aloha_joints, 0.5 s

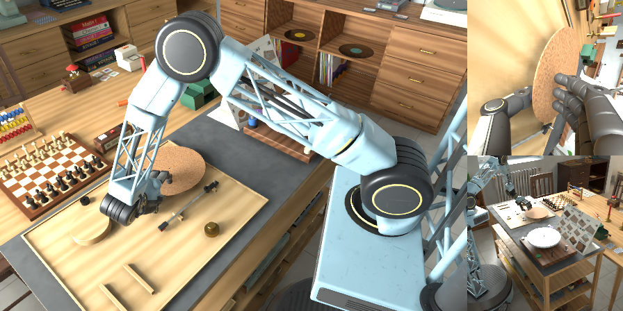R joints -4 55 14 104 101 -66 -23, 718 -50 872, 15 -77 -62, 11 -61 79, 30, tips 0 -28 176, 30 25 178, 0 25 178, -30 27 178. Torso joints 558. Base. Camera 215 576 1709, 26 -70 -67, -94 -33 -1
[-0.070, 0.963, 0.242, 1.821, 1.770, -1.148, -0.399, 0.20, 0.000, -0.028, 0.176, 0.030, 0.025, 0.178, 0.000, 0.025, 0.178, -0.030, 0.027, 0.178, 0.558, 0.000, 0.000, 0.000]

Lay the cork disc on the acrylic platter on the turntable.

[-0.070, 0.963, 0.242, 1.822, 1.769, -1.148, -0.399, 0.10, 0.000, -0.021, 0.176, 0.030, 0.016, 0.178, 0.000, 0.016, 0.178, -0.030, 0.020, 0.178, 0.558, 0.000, 0.000, 0.000]
